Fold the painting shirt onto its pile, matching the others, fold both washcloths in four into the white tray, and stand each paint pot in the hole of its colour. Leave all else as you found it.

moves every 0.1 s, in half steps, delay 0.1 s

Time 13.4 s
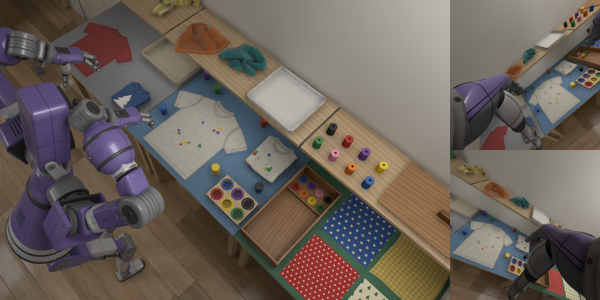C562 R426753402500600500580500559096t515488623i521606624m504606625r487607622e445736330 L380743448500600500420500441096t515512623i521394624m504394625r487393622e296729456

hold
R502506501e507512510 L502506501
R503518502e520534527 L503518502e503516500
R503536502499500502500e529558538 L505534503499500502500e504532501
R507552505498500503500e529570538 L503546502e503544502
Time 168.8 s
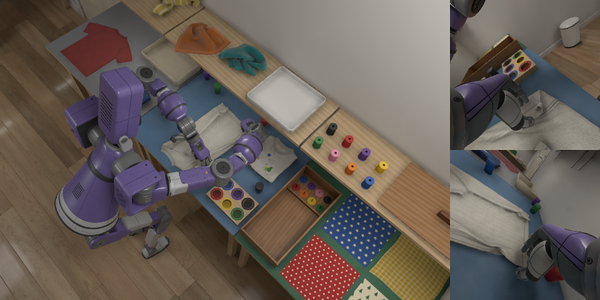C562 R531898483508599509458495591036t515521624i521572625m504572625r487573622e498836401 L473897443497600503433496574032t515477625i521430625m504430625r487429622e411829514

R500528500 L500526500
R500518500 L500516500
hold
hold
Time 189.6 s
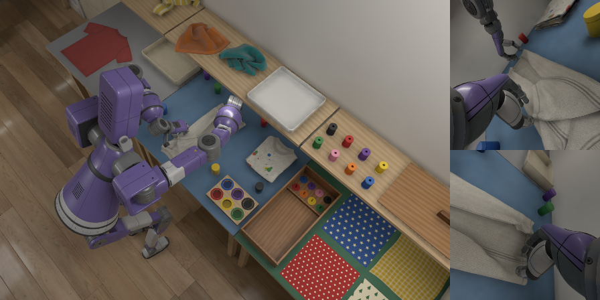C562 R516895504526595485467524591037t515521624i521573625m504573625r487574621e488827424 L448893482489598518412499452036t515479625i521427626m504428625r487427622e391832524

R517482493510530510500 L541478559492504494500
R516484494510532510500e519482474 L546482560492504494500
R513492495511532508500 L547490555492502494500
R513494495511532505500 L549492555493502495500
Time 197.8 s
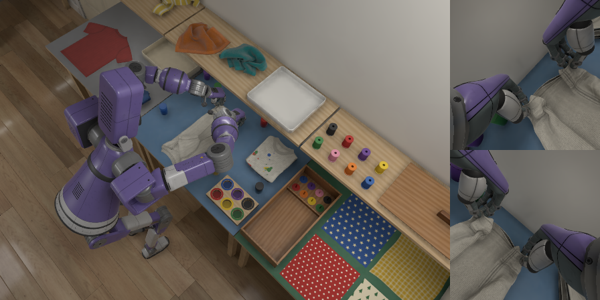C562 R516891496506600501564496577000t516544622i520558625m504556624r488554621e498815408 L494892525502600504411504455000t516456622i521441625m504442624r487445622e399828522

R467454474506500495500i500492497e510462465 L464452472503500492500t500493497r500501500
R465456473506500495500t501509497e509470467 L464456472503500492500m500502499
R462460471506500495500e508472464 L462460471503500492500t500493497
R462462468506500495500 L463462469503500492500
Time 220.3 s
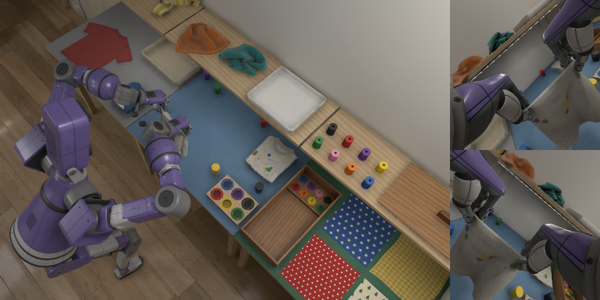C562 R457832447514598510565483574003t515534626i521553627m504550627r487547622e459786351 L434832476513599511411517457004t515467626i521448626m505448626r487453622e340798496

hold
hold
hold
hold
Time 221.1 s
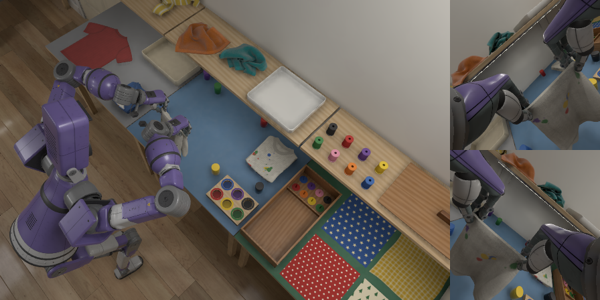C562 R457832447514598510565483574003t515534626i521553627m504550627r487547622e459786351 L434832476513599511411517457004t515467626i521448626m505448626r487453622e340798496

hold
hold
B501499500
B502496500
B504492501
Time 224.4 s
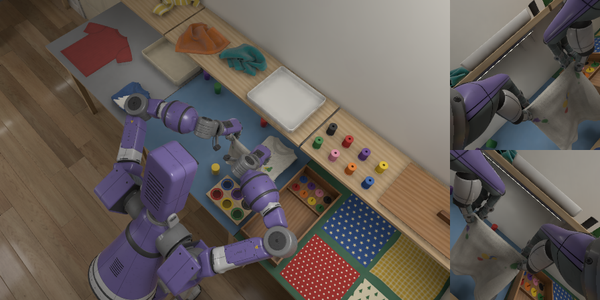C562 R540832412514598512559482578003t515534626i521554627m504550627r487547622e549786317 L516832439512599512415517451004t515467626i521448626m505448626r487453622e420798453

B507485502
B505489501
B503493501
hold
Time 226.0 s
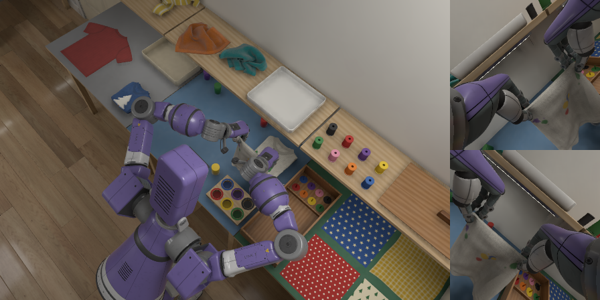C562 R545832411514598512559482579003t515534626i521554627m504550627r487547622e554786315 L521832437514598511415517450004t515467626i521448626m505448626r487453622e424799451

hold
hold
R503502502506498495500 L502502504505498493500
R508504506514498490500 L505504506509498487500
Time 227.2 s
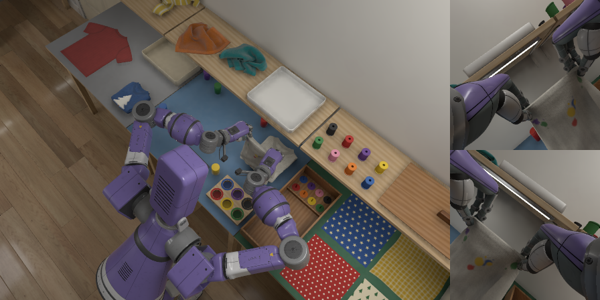C562 R554836419533584543546445570003t515534626i521554627m504550627r487547622e559798312 L529836445545583532430555455004t515466625i521448626m505447626r487453622e422810453

R539520538527500483500 L539518538519500474500
R541518539523500485500 L538518539516500477500
R541512542518500488500e500534524 L540510541512500484500
R543510543510500493500e498520523 L541510542505500489500
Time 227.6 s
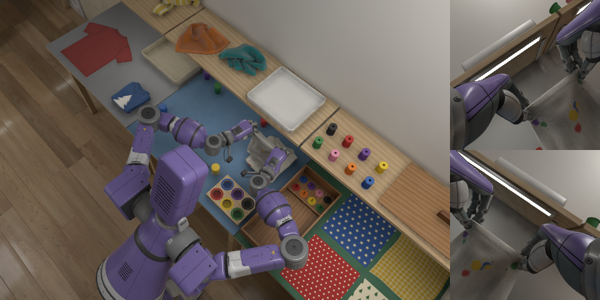C562 R563839427543570558539428558003t515534626i521554627m504551627r487547622e560809315 L537839453559570542441572463004t515466625i521448626m505447626r487453622e424818453

R546506542506500495500e496512527 L543506543505500493500
R546506545508500496500e495514528 L545508544505500493500
R548508546508500496500 L545506547505500493500
R546508545505500496500 L545508547503500492500
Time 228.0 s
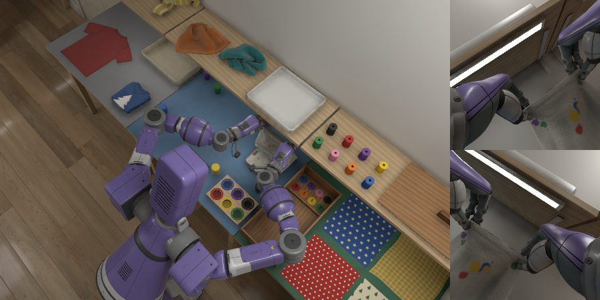C562 R572841436545564562536423553003t515534626i521554627m504551627r487547622e560812321 L546841461562564544445576466004t515466625i521448626m505447626r487453622e430822452

R546506545 L544508546e535508493
R546504545 L545506544501500498500
R546506545 L545504544
R545508544e484508540 L543506543
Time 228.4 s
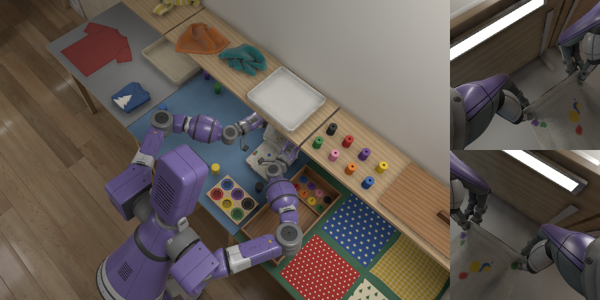C562 R582842445546562563534422552003t515534626i521554627m504551627r487547622e558816329 L556842471564562545448579467004t515466625i521448626m505447626r487453622e437824450

R546506545e480506545 L545508544499500502500
R544506546500500500500 L543508543
R538506537499500502500 L536504536
R526506526 L526504526
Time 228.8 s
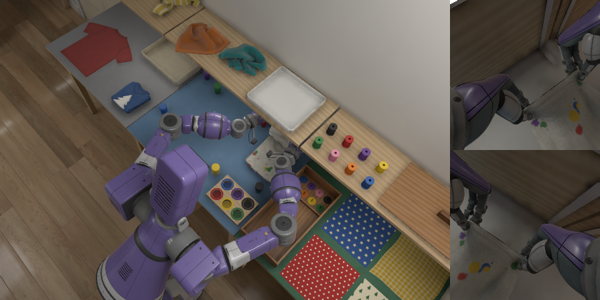C562 R591844455546562563534422552003t515534626i521554627m504551627r487547622e554818338 L565844480564563545447578466004t515466625i521448626m505447626r487453622e446825447

R515500513 L514502515
hold
hold
hold
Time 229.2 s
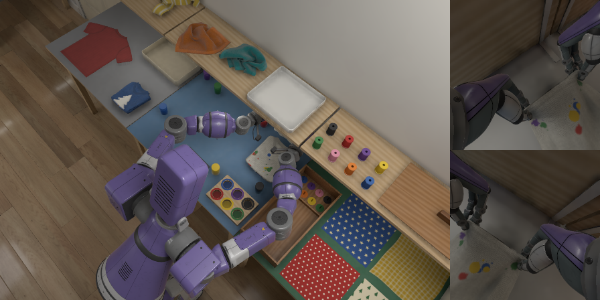C562 R595845458546563563535422553003t515534626i521554627m504551627r487547622e551820342 L569845484564563545447578466004t515466625i521448626m505447626r487453622e451826446

hold
hold
hold
hold
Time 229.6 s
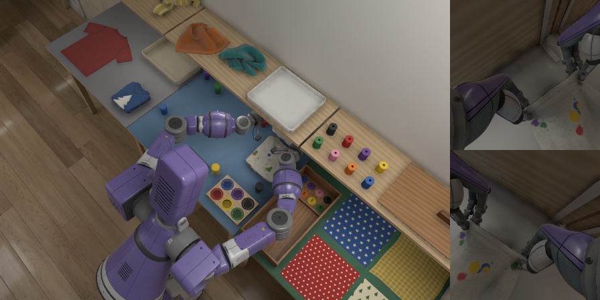C562 R595845458546563563535422552003t515534626i521554627m504551627r487547622e552820342 L569845484564563545447578466004t515466625i521448626m505447626r487453622e450826446

hold
hold
hold
hold
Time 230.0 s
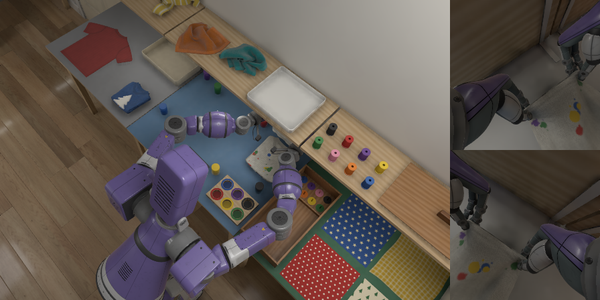C562 R595845458546563563535422552003t515534626i521554627m504551627r487547622e552820342 L569845484564563545447578466004t515466625i521448626m505447626r487453622e450826446

hold
hold
hold
hold
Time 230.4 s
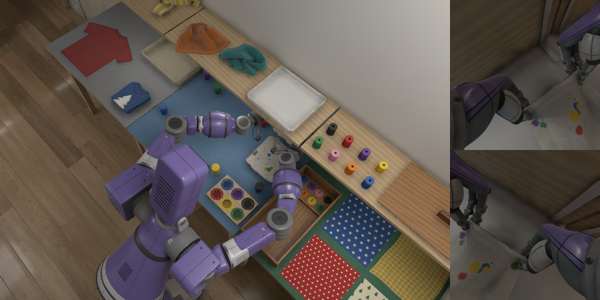C562 R595845458546563563535422552003t515534626i521554627m504551627r487547622e552820342 L569845484564563545447578466004t515466625i521448626m505447626r487453622e450826446

hold
hold
hold
hold
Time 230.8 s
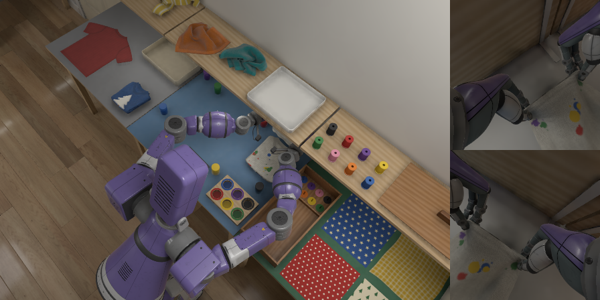C562 R595845458546563563535422552003t515534626i521554627m504551627r487547622e552820342 L569845484564563545447578466004t515466625i521448626m505447626r487453622e450826446

hold
hold
R492500494 L493498493
R485500487499500502500 L486498485499500502500e484488508
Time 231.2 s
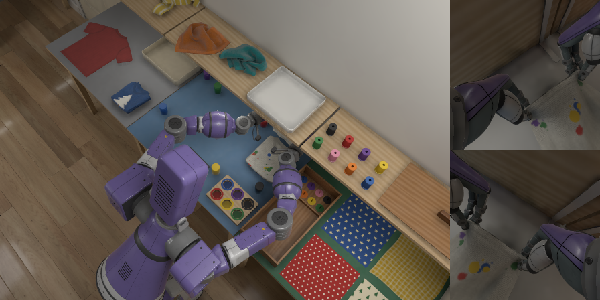C562 R595845458546563563535422552003t515534626i521554627m504551627r487547622e552820342 L568845483564563545447578466004t515466625i521448626m505447626r487453622e450826446

R477498477496500502500 L476500478498500503500e472484512
R472498470496500502500 L471500472498500503500e471484514
R470500469496500502500 L469502471497500505500e469488512
R471504472495500504500 L472502470497500505500
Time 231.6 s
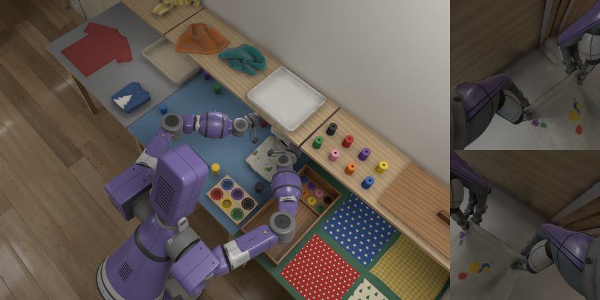C562 R591844454545564562536424554003t515534626i521554627m504551627r487547622e554817338 L564845480563564544446577465004t515466625i521448626m505447626r487453622e446823448

R474510474495500504500 L475510473495500507500
R476520475494500505500e508488479 L476522475494500508500
R477528477491500506500 L477528477496500509500
R479530478491500506500 L479530478496500509500
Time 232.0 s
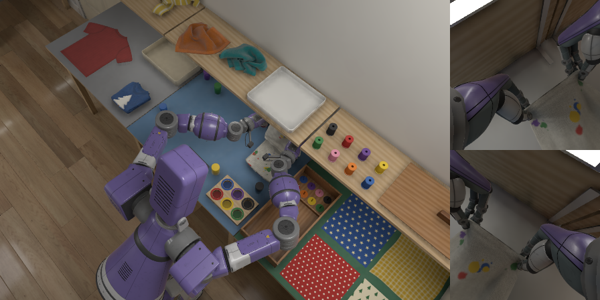C562 R584848448543569559538427557003t515534626i521554627m504551627r487547622e556814332 L558848473559569542442572463004t515466625i521448626m505447626r487453622e440822450

R481530479491500506500 L482530477493500510500
R481532479490500507500 L481530479493500510500
R481530479488500506500 L481532479493500510500e490494503
R481530482488500506500 L481532482493500510500
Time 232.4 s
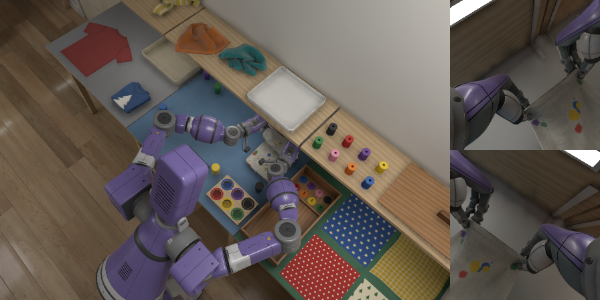C562 R581853444540573555541432561003t515534626i521554627m504550627r487547622e557815330 L554853469555573540438568460004t515466625i521448626m505447626r487453622e438823450

R486526485491500506500 L486528485493502510500
R490522490494500505500 L491520489
R495514494 L495512494498500503500
hold
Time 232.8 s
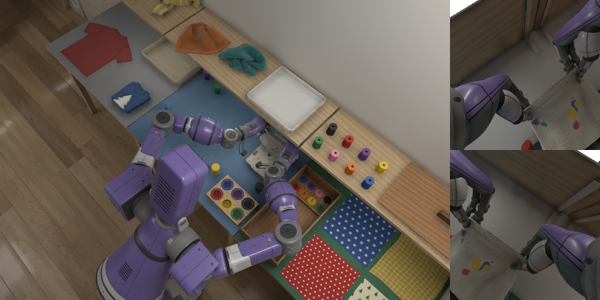C562 R577859440537578550544438565003t515534626i521554627m504550627r487547622e558815328 L551859466551578536434562458004t515466625i521448626m505447626r487453622e437822451

L500500500
hold
hold
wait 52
R495508497497500500500e499492502 L495508497499500502500
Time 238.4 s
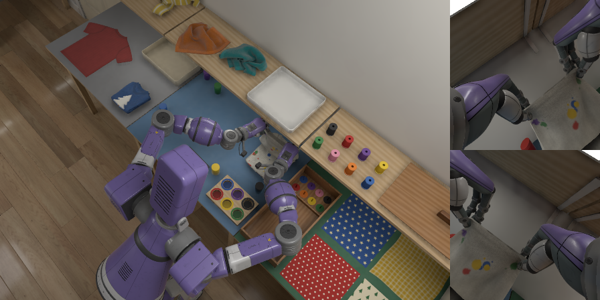C562 R577859440537579549544438565003t515534626i521554627m504550627r487547622e558815328 L551859465550579536434562458004t515466625i521448626m505447626r487453622e437822451

R491518491496500502500 L491518491497500505500
R487526488495500504500 L488528486497500508500
R486536482491500506500 L484534484497500508500
R482538480491500506500 L482538480494500508500
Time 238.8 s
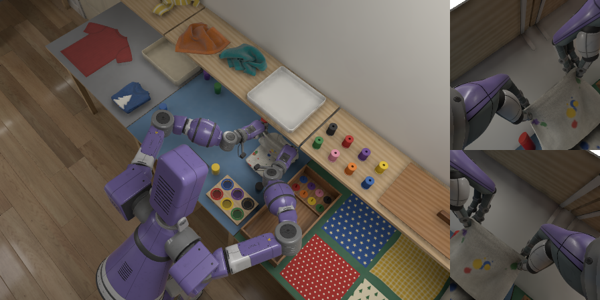C562 R575863438535581547545441567003t515534626i521554627m504550627r487547622e558815328 L549863463547581535432559457004t515466625i521448626m505447626r487453622e437823451

R482536480491500506500 L481536482494500508500
R481534482491500506500 L482534480494500508500e497500500
R481534482491500506500 L482536480493500510500
R481536479491500506500e500500500 L482534477493500510500
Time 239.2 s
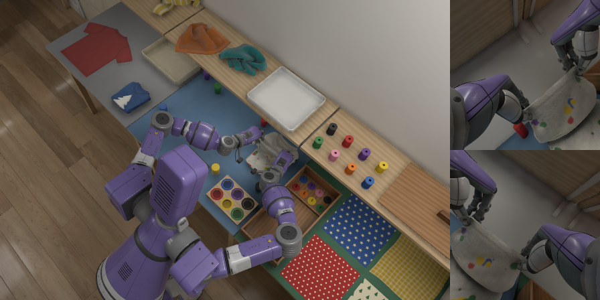C562 R571872434532585541547448571003t515534626i521553627m504550627r487547622e558817327 L545872459542585531428552454004t515466625i521448626m505447626r487453622e435825451

R482536477491500506500 L481536479495500511500
R481534479491500506500 L481534479496500509500
R481534479490500507500 L481534479493500510500
R479534478490500507500 L480534476493500510500
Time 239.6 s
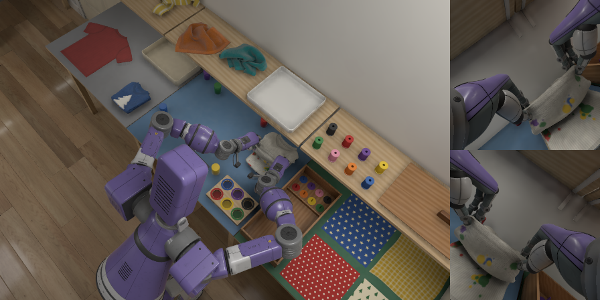C562 R567879429528589536549454574003t515534626i521553627m504550627r487547622e558817326 L541878455537589528425546452004t515466625i521448626m505447626r487453622e435826451

R479532478490500507500 L480532476493500510500
R480532476488500506500 L480532476493502510500
R480530476491500506500e501500498 L479532478493500510500e500500500
R484524481492500504500 L484526481494500508500
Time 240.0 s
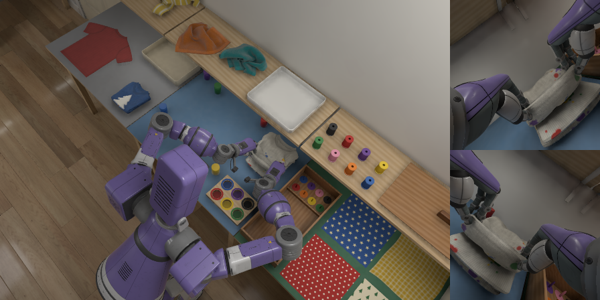C562 R563885424524592530551462577003t515534626i521553626m504550627r487547622e559818325 L536885450531592523422538451004t515466625i521448626m505448626r487453622e434828451

R486520485494500505500 L487518484495500507500
R493510493 L493510493
L497504498
hold
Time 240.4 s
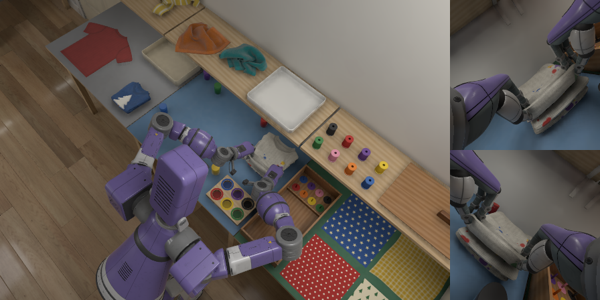C562 R560889422521594527552466578003t515534626i521553626m504550627r487547622e559818325 L534889447527594521421534449004t515466625i521448626m505448626r487453622e434828451

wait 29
R495504494497500500500t501521493i499487495 L493504495499500504500t502480493i499513495m500506497
R491506489492500504500t501517495i499491497m500496497r500502500 L487506491497500508500t502484495i499508497m500504498r500497500
R492504487488500506500t500506498i499501499m500505499r500511501 L487504491492500511500t501495498i500496500m499495499r500493500
R493500490486500510500t500506499m500504499r500507500 L489500495490500515500t500495499i500494500m500497499r500493500
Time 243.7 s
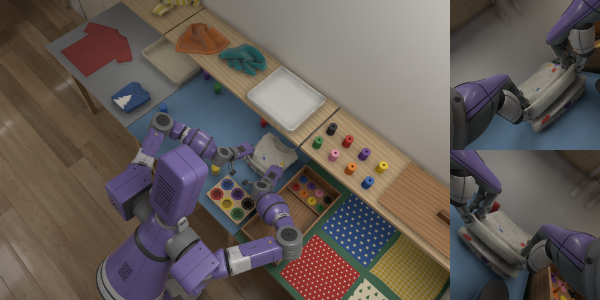C562 R559889421521595525553468579003t515534626i522553626m504550627r487547622e559818325 L533889446525595520420532449004t515467625i522448626m504448626r487453622e434827451

R491498491482500512500t500500499i500509500m501509499r500509500 L492498494489500519500t500501499i500491499m500492499r500492500
R491496491481500513500t500493499i500514499m501514499r500510500e494462515 L490496490488500521500t500508499i499487498m500487500r500489500
R491492489482500512500t499489498i500515497m501517498r500509499 L488494489488500516500t500511498i499486497m500485499r500492499
R488488486486500510500i500509498m500510500r500509500 L487490488491500513500t500508499i499491498m500492500r500491500
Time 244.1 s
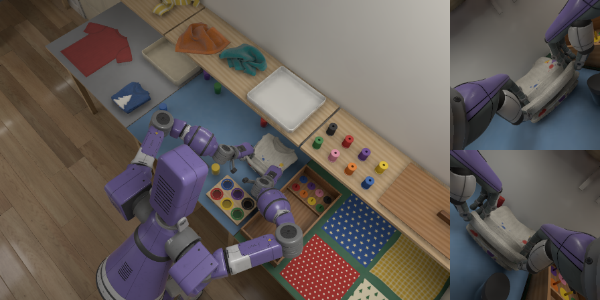C562 R558889418513598513555482582012t515534625i521562626m504560625r487558622e558813327 L530889444513598513417518447014t515467625i521438626m504439625r487443622e435823451

R485482487487500508500t500496500i500501500m500502501 L488482486492500511500t500503500i500499500m500499500r500493500e502472501
R487474488491500506500i500497501r500504500 L488472486493500510500i500503502
R490462490t500501501 L491460489t500499501
R495452494t500501500i500498500 L493452495
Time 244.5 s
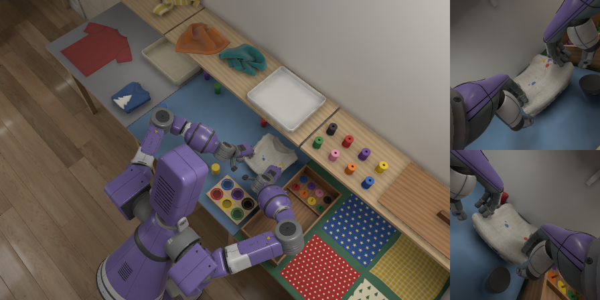C562 R555886415507600505555492583029t515525624i521569625m504569626r487567622e557807327 L527886441505600507416508447029t515475624i521431625m504432625r487433621e436818451

R497444498e496462488 L498444496
R498448499e494460491 L500446500
R500466500 L500466500
L500486500
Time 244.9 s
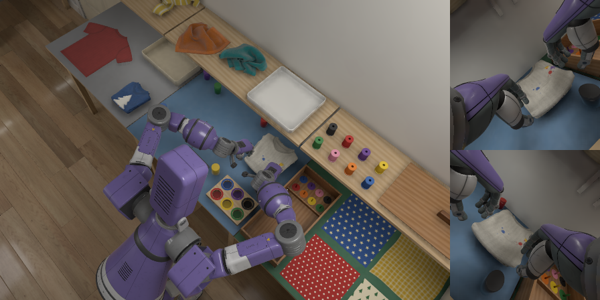C562 R554875414507600504555492583027t515526624i521567625m504568626r487568621e557800325 L526875441504600506416507446027t515474625i521432626m504432625r487432621e434813451

hold
hold
R500500500
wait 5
R490486483 L484486488501500498500
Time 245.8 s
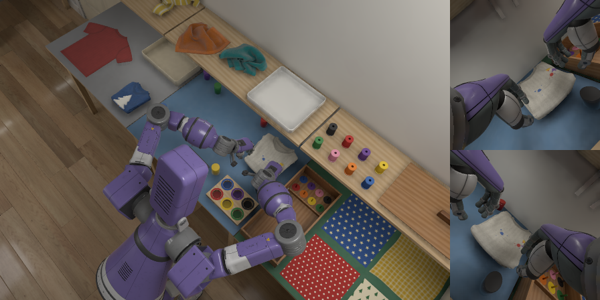C562 R554874414507600504555493583027t515526624i521567625m504568626r487568621e557798324 L526874441504600506416507446027t515474625i521432626m504432625r487432621e434812451

R478468462503498500500 L466468476501500496500
R467446442507498500500 L450446464502500494500
R461432431508500499500 L440434460500500493500
R466424431508500499500e505484417 L441424463500500493500e444460499
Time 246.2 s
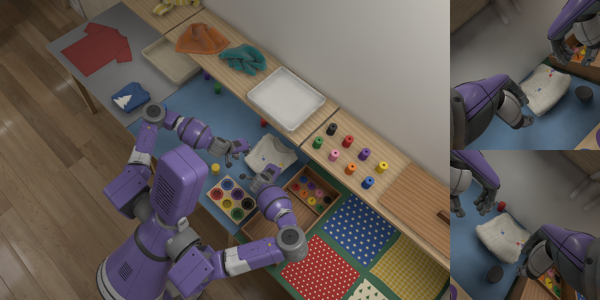C562 R550868408507600507555491583027t515526624i521567625m504568626r487568621e558796317 L521868437507600507416510447027t515474625i521432626m504432625r487432621e428810452

R470420435508500499500e502490418 L444420468501500491500e446458493
R477414439507500497500e500498421 L450414474503500492500e450460494
R480408442507500497500e496502426 L453408479505500493500e451464492
R484404447505500496500e496510433 L459404485505500493500e454462492
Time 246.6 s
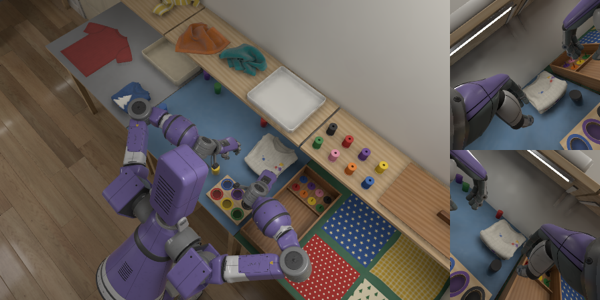C562 R544851395509599513555484582027t515526624i521567625m504568626r487568621e558793300 L509851430514599509417516447027t515474625i521432626m504432625r487432621e417803452

R489400450506500495500e496514440 L461398489505500493500e454462489
R497398456506500495500e495510452 L466396496505502493500
R504396463508500496500e494504464 L473396500505502493500e468482490
R510394473505500496500e491494474 L479396505505500493500e486490495
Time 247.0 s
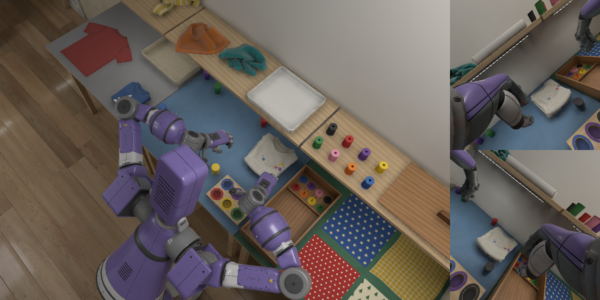C562 R541831384512598518554478581027t515526624i521567625m504568626r487568621e557795288 L501831428519597512418522448027t515474625i521432626m504432625r487432621e408796450

R515396479505500496500e495492487 L487398508503500495500e500492497
R517394483506500495500e497494498 L490396510503500495500e510490500
R517398483505500496500e499492504 L490398510503500495500e510484497
R515412486505500496500 L491412509503500495500e512484496
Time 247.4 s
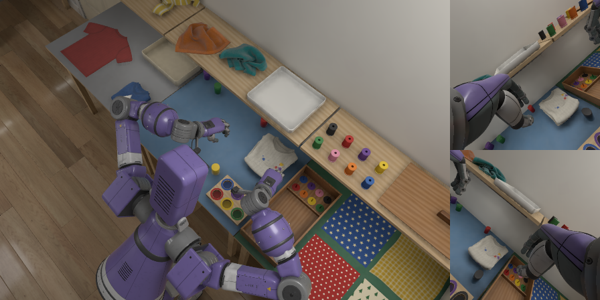C562 R544809380515596523553472580027t515526624i521567625m504568626r487568621e556794284 L498809429523596515419527449027t515474625i521432626m504432625r487432621e406794449

R510432490504500498500 L494432505503500495500e513490499
R506462495e500494507 L498462503e512496501
L499488502
hold
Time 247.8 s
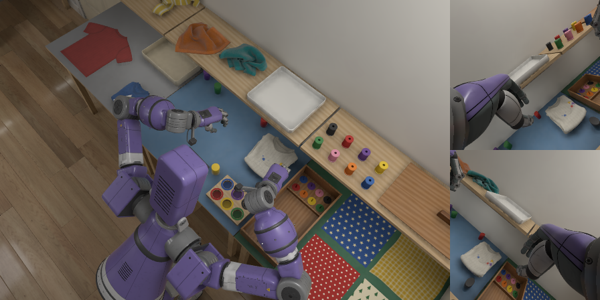C562 R546795377517595526553469579027t515526624i521567625m504568626r487568621e555792285 L497795430526595517419531449027t515474625i521432626m504432625r487432621e409791448

hold
hold
hold
R499500502
hold
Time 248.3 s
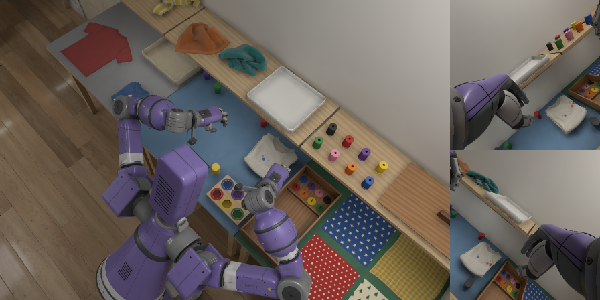C562 R546795377517595525553470579027t515526624i521567625m504568626r487568621e555792286 L497795431526595517419531449027t515474625i521432626m504432625r487432621e409791448

hold
hold
R498496499 L500496500e508504503
R498486499501500498500e508506516 L500484500e520504507
R498468499e513502526 L498468499e529498508
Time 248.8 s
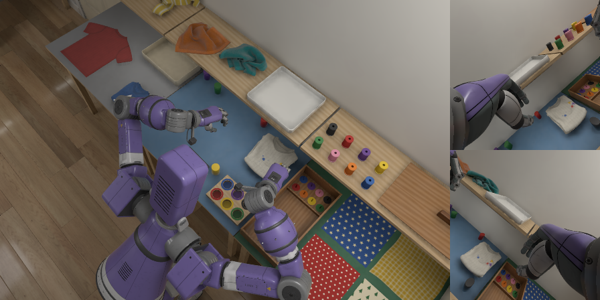C562 R546794377517595525553469579027t515526624i521567625m504568626r487568621e555792286 L497794430526595517419531449027t515474625i521432626m504432625r487432621e409792448

R500456500e511492533 L501454498501500498500e530488506
R500446500e508480530 L500448500e532480503
R498444499e505476528 L498444499e529474501
R498454499e502474518 L498454499e517472500
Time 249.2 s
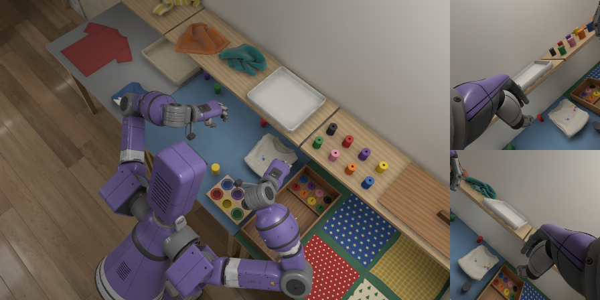C562 R546784377517595526552469579027t515526624i521567625m504568626r487568621e557790292 L496784430527595517420532450027t515474625i521432626m504432625r487432621e415790450

R500458500e501474513 L500458500e514470498
R500462500e500474510 L500462500e511474498
R500462500e500474510 L500462500e514474498
R500458500e499472512 L500458500e514472498
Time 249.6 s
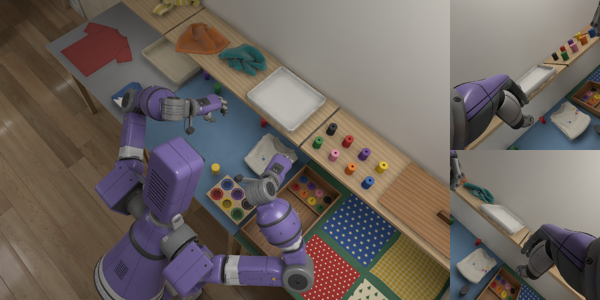C562 R546775377517595526553469579027t515526624i521567625m504568626r487568621e558783296 L496774430527595517420532450027t515474625i521432626m504432625r487432621e419783449

R500458500e498474513 L502458501e514470498
R502464501e499476512 L502466501e512474496
R503478502e497488510 L503478502e508484499
R502494504e501502513 L503494502499500502500e511500498
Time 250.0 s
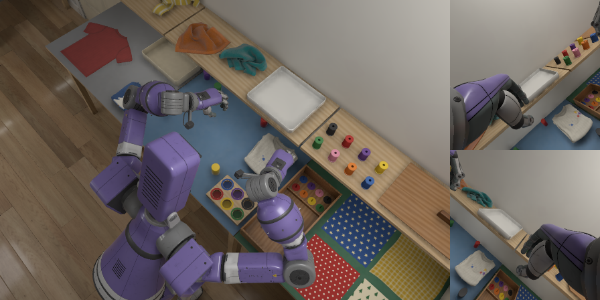C562 R546768377517595526553469579027t515526624i521567625m504568626r487568621e557779298 L496768430527595517420532450027t515474625i521432626m504432625r487432621e421778449

R500504503499500502500 Le512510501
hold
hold
hold
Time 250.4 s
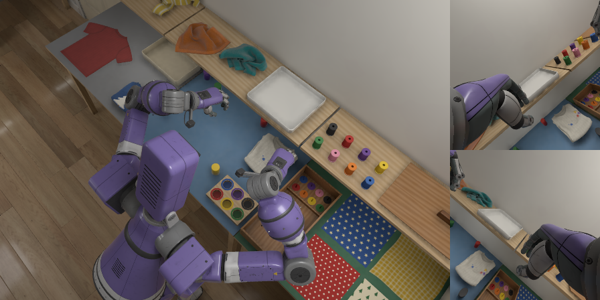C562 R546768378517595526553469579027t515526624i521567625m504568626r487568621e557780300 L497768431526595516419531449027t515474625i521432626m504432625r487432621e423779449

R500498500
B500502500
B500505500
B500508500
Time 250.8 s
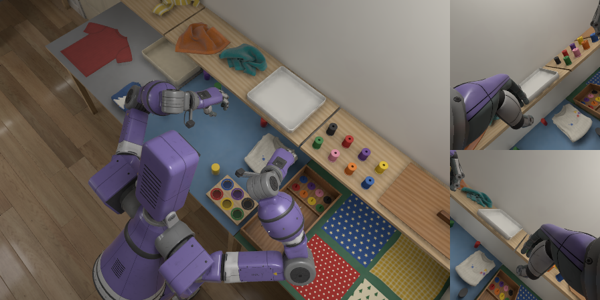C562 R546768378517595526553469579027t515526624i521567625m504568626r487568621e557779300 L497768431526595517419531449027t515474625i521432626m504432625r487432621e422779449

B500511501
B501515501
B501519501
B501522500
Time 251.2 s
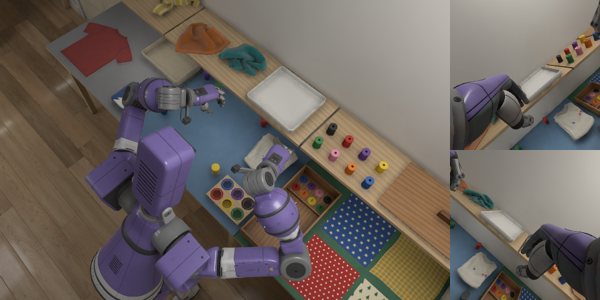C562 R542768382517595526553469579027t515526624i521567625m504568626r487568621e554779303 L493767434526595517420531449027t515474625i521432626m504432625r487432621e419779452

B500525501
B500527501
B501529501
B501532501
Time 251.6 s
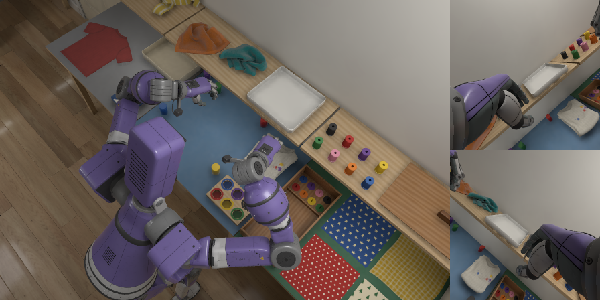C562 R535768390517595526552469579027t515526624i521567625m504568626r487568621e548779311 L486767442526595517420531449027t515474625i521432626m504432625r487432621e413779459

B501534501
B501535502
B501538502
B501539502
